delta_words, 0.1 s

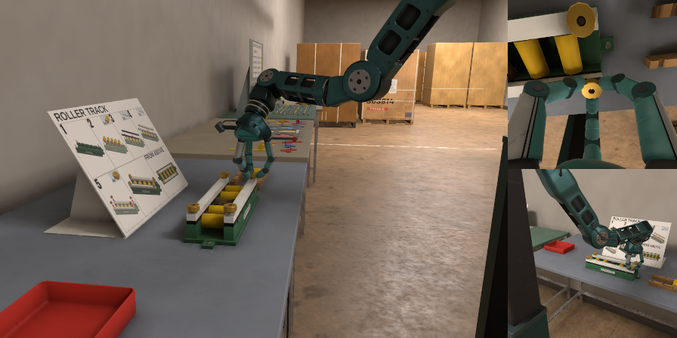R -2 269 1081, 0 100 0, 72 -1 70, 21, tips 0 -20 151, 16 9 151, -16 9 150. Base. Camera 349, 0 23 97, 100 0 0

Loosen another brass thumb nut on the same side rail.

R up 1 near 1 ccw 29 close 15t500513494i483490490m514492492 B500500500
